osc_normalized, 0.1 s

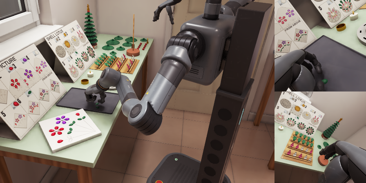R 419 -299 1096, 0 1 -100, 100 0 0, 96, tips 17 -13 122, 29 106 123, 6 107 125, -18 107 121. L 482 257 780, 4 -14 -99, -98 -20 -1, 7, tips 17 -30 108, 25 -63 109, 6 -44 75, -13 -40 66. Camera -252 1021 1455, 46 -73 -50, -83 -55 3

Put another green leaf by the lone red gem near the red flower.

[0.000, 0.000, 0.000, 0.000, 0.000, 0.000, -1.00, 0.000, 0.000, 0.000, 0.000, 0.000, 0.000, 0.000, 0.000, 0.000, 0.000, 0.000, 0.000, 0.001, -0.001, -0.029, 0.000, 0.000, 0.000, 0.85, 0.000, 0.000, 0.000, 0.000, 0.000, 0.000, 0.000, 0.000, 0.000, 0.000, 0.000, 0.000]
